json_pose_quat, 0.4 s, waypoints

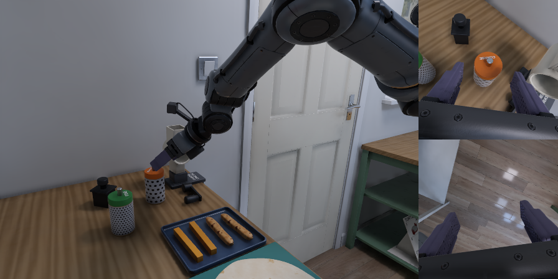R 318 38 322, -3 16 -99, 83 -55 -11, 94. L 287 746 139, 41 62 -67, 84 -55 1, 74. Base. Camera -435 717 420, 95 -12 -30, -12 -99 1
{"right": {"position": [0.318, 0.038, 0.322], "rotation": [0.079, -0.880, -0.469, -0.026], "gripper": 0.094}, "left": {"position": [0.287, 0.746, 0.139], "rotation": [0.189, -0.803, -0.437, -0.359], "gripper": 0.074}, "base": [0.000, 0.000, 0.000]}

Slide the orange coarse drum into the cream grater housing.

{"right": {"position": [0.319, 0.038, 0.322]}, "left": {"position": [0.311, 0.779, 0.105], "rotation": [0.194, -0.804, -0.434, -0.359]}}
